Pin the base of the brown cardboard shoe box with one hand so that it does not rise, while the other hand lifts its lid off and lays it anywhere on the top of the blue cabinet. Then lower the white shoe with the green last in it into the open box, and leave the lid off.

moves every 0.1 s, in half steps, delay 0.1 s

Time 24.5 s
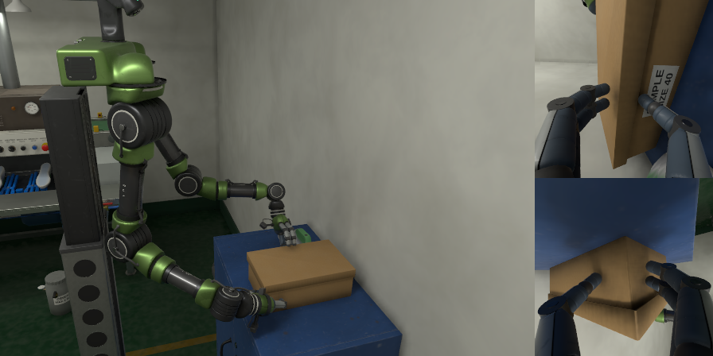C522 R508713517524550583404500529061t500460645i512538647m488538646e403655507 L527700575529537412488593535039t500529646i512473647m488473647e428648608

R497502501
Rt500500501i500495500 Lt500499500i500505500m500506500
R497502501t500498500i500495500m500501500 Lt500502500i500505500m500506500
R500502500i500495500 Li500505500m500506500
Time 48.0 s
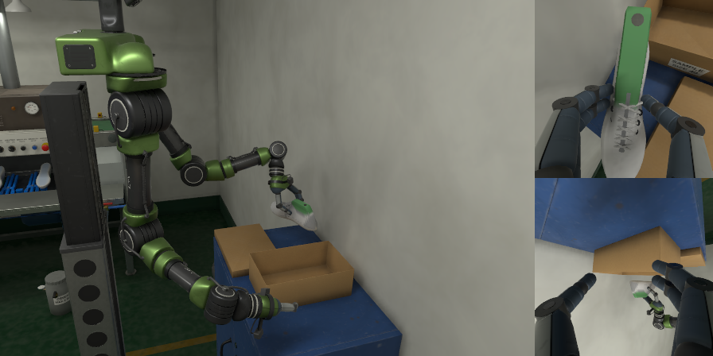C522 R515694488539552576409513538078t500452646i512547647m488547646e412650507 L533677613555582483431533436039t500532644i512478646m488474647e432640614

L503492428495464504500
L504492419493458503500
L506492413493454503500
L506490409493454503500
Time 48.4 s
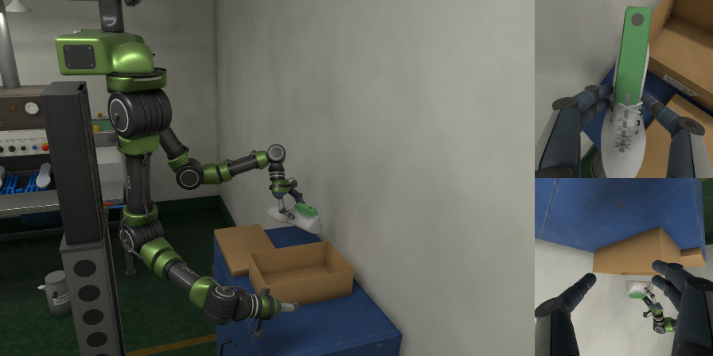C522 R515694488539552576409513538078t500452646i512547647m488547646e412650507 L535676602556582492444530422039t500532644i512478646m488474647e429641610

L506490409492452505500
L506490409491452503500
L505490411489452502500
L503492410488454500500
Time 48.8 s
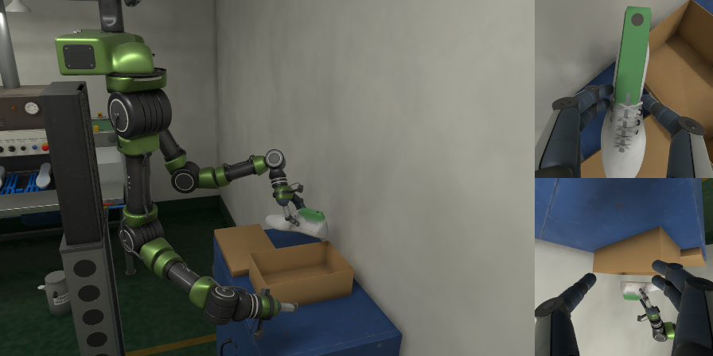C522 R515694488539552576409513538078t500452646i512547647m488547646e412650507 L536676588554584504466526409039t500532644i512478646m488474647e427643604

L502492411488454500500
L502494411487454499500
L503494414486454500500
R497498501 L503494414484454499500
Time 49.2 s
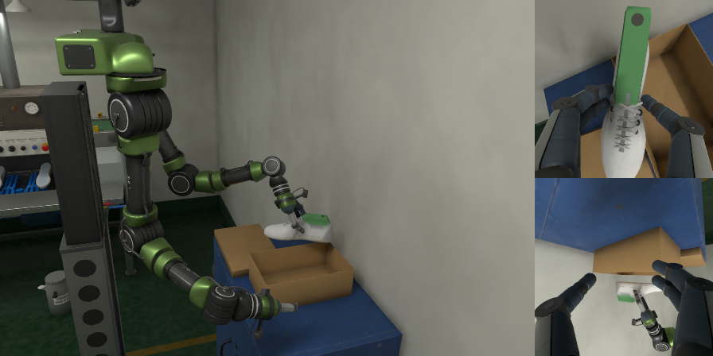C522 R515694488539552576409513538078t500452646i512547647m488547646e412650507 L538676574552585512491520402039t500532644i512478646m488474647e426643598

L503494414484454499500
L502494416485456497500t500475492i500518493m500524491
L500492422487460499500
L500494433489464498500
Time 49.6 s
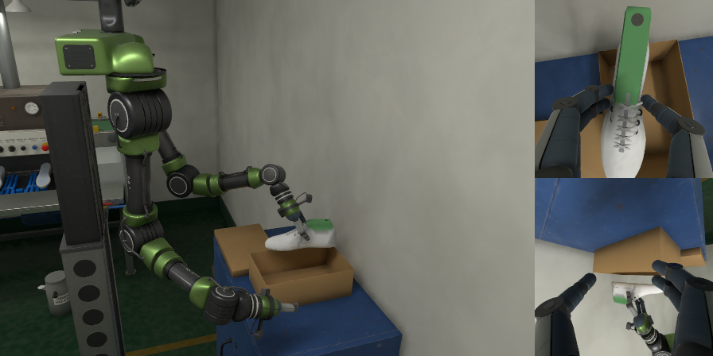C522 R515694488539552576409513538078t500452646i512547647m488547646e412650507 L539676561548586518516512402038t500531644i512478646m488474647e427642593

L499492450491474499500
L498494466494482498500
L497494482496490500500
hold
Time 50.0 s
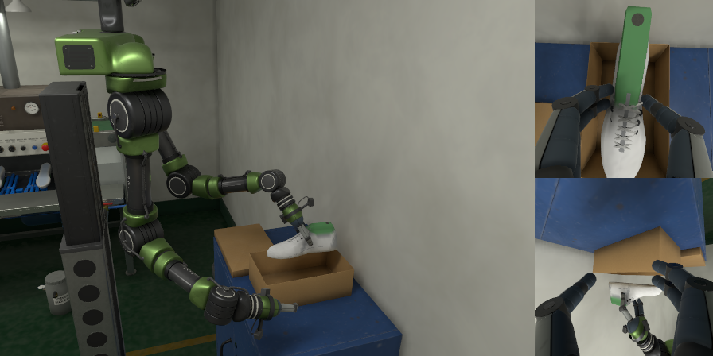C522 R515694488539552576409513538078t500452646i512547647m488547646e412650507 L539676553546586521530508405038t500532644i512478646m488474647e429641588

L496494500498498499500
L496494500
hold
hold
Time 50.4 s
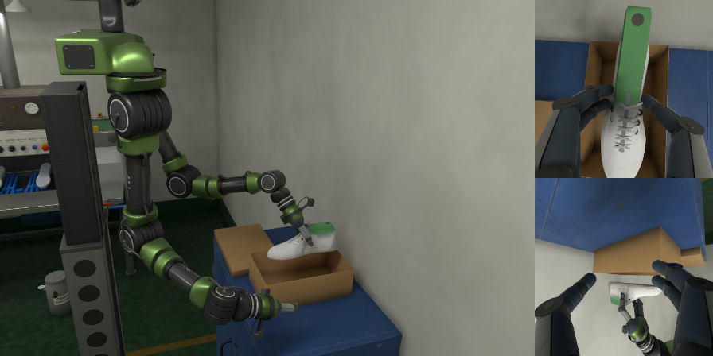C522 R515694488539552576409513538078t500452646i512547647m488547646e412650507 L539676552545587521531507405038t500532644i512478646m488474647e429640588

L494510501
L494530501
L494558501
L496580502
